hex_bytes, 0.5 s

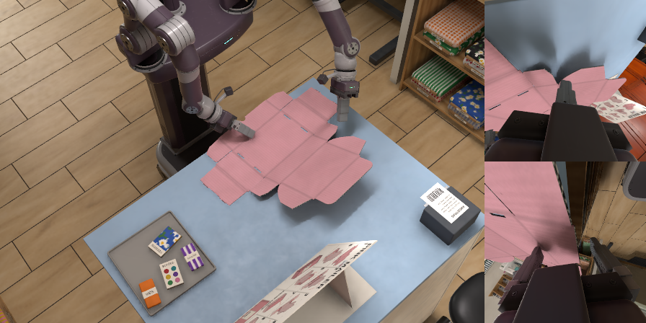R -111 1588 1182, 64 76 3, -58 47 67, 94. L 215 1492 1144, -6 80 -60, 37 -54 -76, 0. Base. Camera 1584, -6 83 55, 100 7 0

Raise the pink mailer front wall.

80480180C800800800009A669B39B15187F3B23FFF800800800
